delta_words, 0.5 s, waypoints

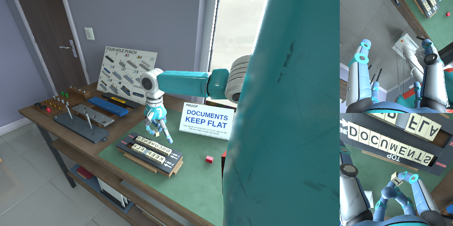R -55 397 499, 0 100 1, -56 -1 83, 73, tips 0 -104 100, 14 0 125, 0 -17 79, -13 0 124. L -202 -12 104, 0 100 0, 50 0 87, 126, tips 0 73 123, 73 0 123, 0 -73 123, -73 0 123. Base. Head -60 32. Camera 465, 0 53 85, 100 0 0

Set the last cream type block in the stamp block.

R right 7 down 23 away 12 ccw 5 close 1t500499500i494500497m500500500r505500498 L right 0 B500500500
